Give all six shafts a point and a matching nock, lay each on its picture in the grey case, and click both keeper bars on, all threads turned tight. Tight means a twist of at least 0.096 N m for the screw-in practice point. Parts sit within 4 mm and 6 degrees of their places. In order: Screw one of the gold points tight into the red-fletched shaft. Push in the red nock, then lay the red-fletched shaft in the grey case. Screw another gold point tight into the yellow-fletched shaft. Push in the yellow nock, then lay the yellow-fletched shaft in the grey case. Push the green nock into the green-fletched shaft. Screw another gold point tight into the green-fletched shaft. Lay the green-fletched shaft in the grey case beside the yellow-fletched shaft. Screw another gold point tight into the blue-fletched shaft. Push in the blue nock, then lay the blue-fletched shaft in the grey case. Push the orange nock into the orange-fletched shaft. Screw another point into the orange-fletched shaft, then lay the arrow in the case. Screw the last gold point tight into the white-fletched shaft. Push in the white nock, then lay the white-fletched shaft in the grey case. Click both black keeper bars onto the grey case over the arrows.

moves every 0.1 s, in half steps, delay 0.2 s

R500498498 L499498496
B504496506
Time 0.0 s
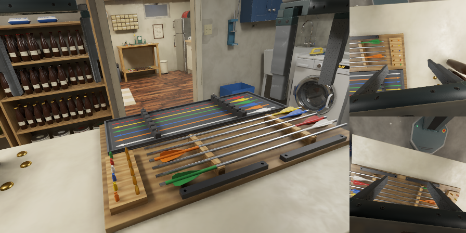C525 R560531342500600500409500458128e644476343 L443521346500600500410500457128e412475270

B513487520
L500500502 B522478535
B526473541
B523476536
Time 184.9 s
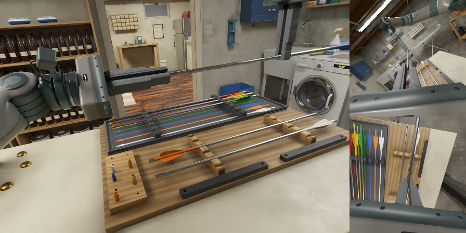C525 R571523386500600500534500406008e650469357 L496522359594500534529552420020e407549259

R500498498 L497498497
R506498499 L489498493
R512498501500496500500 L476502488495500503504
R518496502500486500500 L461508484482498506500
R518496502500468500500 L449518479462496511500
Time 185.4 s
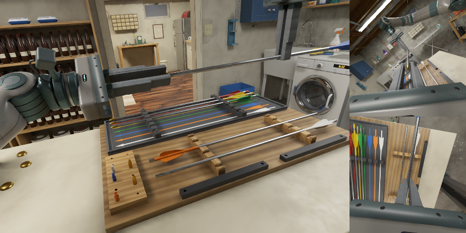C525 R572524387500600499534499406008e650469357 L495522359594500534529552420020e407549259

R514496501500446500500 L444532478436492517500
R508498500500426500500 L441544479416484525500
R502498499500410500500e497508505 L443554480400476531500
R499498498501402502500 L443562480395468534500
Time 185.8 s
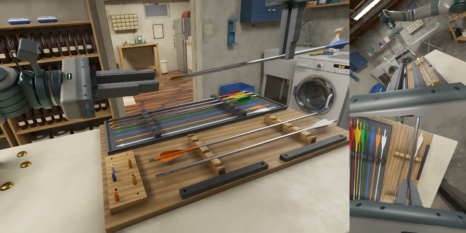C525 R575523387500600499549499413008e652471356 L488525356593511535528538412024e402541254

R495498497500396502500 L443564480394458536500e484344504
R495498495500394502500 L441568479398450539500e499346512
R495498495500394502500 L443568480401440542500e513354524
R495498495500394502500 L443570480409432544500e525368533
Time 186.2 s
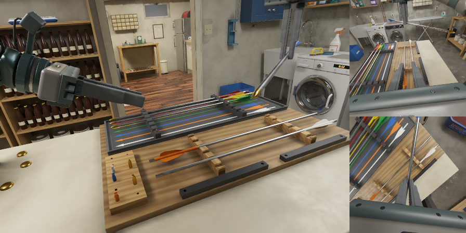C525 R575523388500600499587500450008e652473357 L479535353583547532540490409024e396517252

R495498495500394502500 L445572480415426545500e537374542
R495498495500394500500 L447574481424420549500e547384551
R495498495500394500500 L449574481432414551500e559392562
R495498497500394500500 L451574482442410554500e569404571
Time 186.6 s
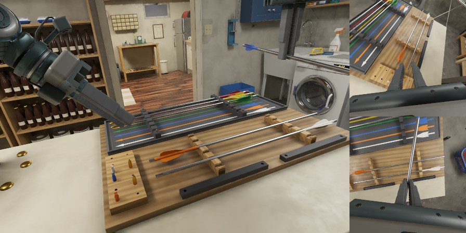C525 R574523387500600499600500510008e652475358 L470547350558578522573462444024e399495256

R495498497500394502500 L453576482449410556500e581414580
R495498495500394502500 L459578484460418552500
R495498495500394502500 L466578488471432544500
R493498494500394500500e492506508 L478578490482454533500
